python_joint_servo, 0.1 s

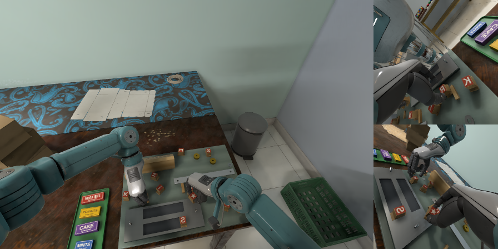R joints -2 18 -27 118 18 -60 5, 362 -79 826, 1 17 -98, 86 49 10, 8, tips 15 30 124, 15 62 125, 6 44 64. L joints 63 13 -84 56 98 -91 -135, 404 90 809, 1 -14 -99, 99 12 0, 19, tips 14 -23 124, 15 -71 125, 7 -43 74. Torso joints 362. Base. Camera 129 -15 1419, 69 -12 -72, -18 -98 0
right.servo_j([-0.037, 0.319, -0.473, 2.065, 0.319, -1.050, 0.083])
right.gripper.move(0.008)
right.move_thumb(0.015, 0.030, 0.124)
right.move_index(0.015, 0.062, 0.125)
right.move_middle(0.006, 0.044, 0.064)
left.servo_j([1.098, 0.233, -1.474, 0.985, 1.705, -1.584, -2.362])
left.gripper.move(0.019)
left.move_thumb(0.014, -0.023, 0.124)
left.move_index(0.015, -0.071, 0.125)
left.move_middle(0.007, -0.043, 0.074)
torso.move(0.362)
base.move(0.000, 0.000, 0.000)

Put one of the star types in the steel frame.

right.servo_j([-0.161, 0.114, -0.538, 2.070, -0.175, -1.035, 0.392])
right.gripper.move(0.000)
right.move_thumb(0.015, 0.038, 0.122)
right.move_index(0.016, 0.053, 0.123)
right.move_middle(0.006, 0.045, 0.064)
left.servo_j([1.097, 0.228, -1.477, 0.978, 1.701, -1.582, -2.364])
left.move_thumb(0.015, -0.023, 0.124)
left.move_middle(0.007, -0.044, 0.074)
